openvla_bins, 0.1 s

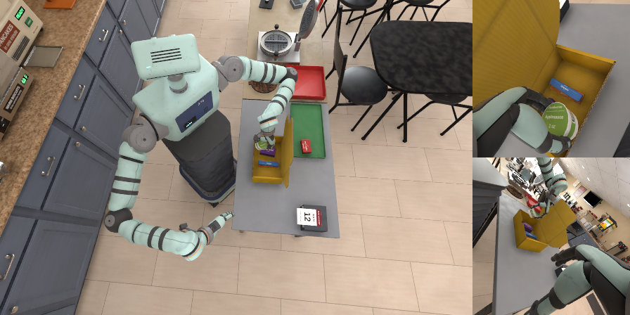R -59 264 901, 16 26 95, 75 -65 5, 81, tips 13 -10 103, 18 89 104, 3 90 105. L 131 -69 1122, -45 19 87, -83 -46 -33, 48, tips 13 -10 105, 18 -71 106, 3 -70 105. Base. Camera 1171, -3 -38 -93

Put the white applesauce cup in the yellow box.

128 128 128 128 128 128 255 128 128 128 128 128 128 128 128 128 133 148 133 126 142 114 103 128 128 128 128 128 128 128 128 128 128 128 128
